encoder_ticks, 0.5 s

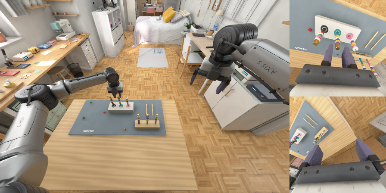R joints 111 5 -97 54 -70 98 -131, 624 -13 431, 0 0 -100, 0 -100 0, 94. L joints 81 67 -86 92 86 -85 -118, 522 455 187, 0 0 -100, 60 -80 0, 28. Torso joints 376. Base. Camera 227 41 703, 56 35 -75, 53 -85 0
3315,2105,939,2663,1257,3163,559,94,2964,2808,1072,3096,3029,1077,705,28,376,0,0,2048

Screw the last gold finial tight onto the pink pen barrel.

3315,2105,939,2662,1257,3164,558,94,2938,2842,1078,3266,3009,1082,1054,28,376,0,0,2048
